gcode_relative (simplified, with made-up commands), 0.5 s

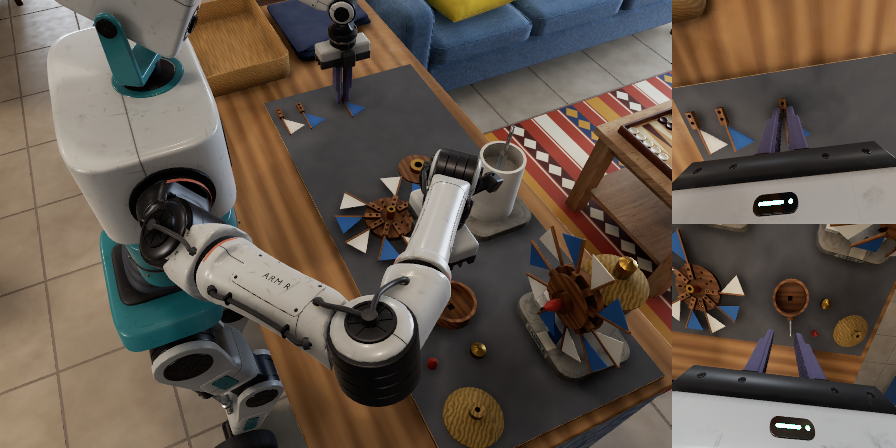R 410 -301 980, 0 0 -100, 0 -100 0, 38. L 521 347 846, 0 0 -100, 100 0 0, 11. Base. Camera 78 -693 1770, 23 56 -79, 92 -38 -1

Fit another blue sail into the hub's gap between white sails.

T2 G91 G1 X-4.8 Y-33.0 Z26.1 A-0.1 B-0.3 C-16.6 S0.2
